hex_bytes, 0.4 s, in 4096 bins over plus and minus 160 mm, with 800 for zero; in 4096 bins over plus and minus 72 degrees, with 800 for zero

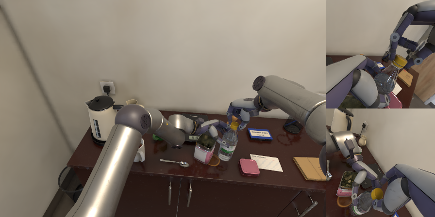R 299 513 545, 0 100 1, -43 -1 90, 9, tips 16 27 137, 24 69 138, 6 36 97, -11 30 87. L 294 605 542, 75 45 -49, -55 2 -83, 51, tips 16 -18 137, 26 -85 138, 5 -85 137, -15 -82 134. Camera 726, 0 62 78, 100 0 0

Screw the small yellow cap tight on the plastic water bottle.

7EE7ED8038027FD977FFF81C8CF7A07F27327948007DD7B78007ED7B7800800801800800800A9C8008008008008008008008008008007F380C
